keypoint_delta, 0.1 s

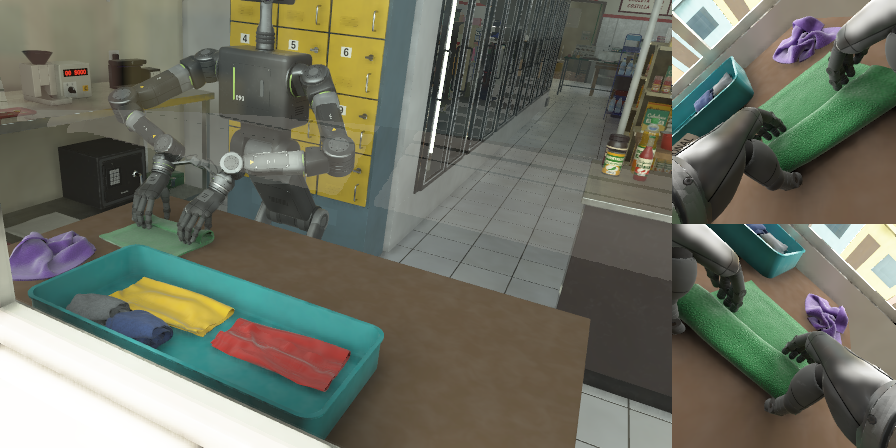R -475 641 1483, 6 100 -7, -33 -5 -94, 77, tips 15 1 124, 21 92 125, 4 93 125, -13 93 122, -28 94 107. L -345 642 1408, -10 100 1, 58 5 81, 71, tips 15 -4 124, 21 -89 125, 4 -90 125, -13 -90 122, -28 -92 108. Base. Camera 1463, 3 38 92, 100 -9 0

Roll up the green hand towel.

R500500499500500500500500500t500500500i500500500m500500500r500500500l500500500 L500501499503501504498501497t500499500i500500500m500501500r500500500l500500500
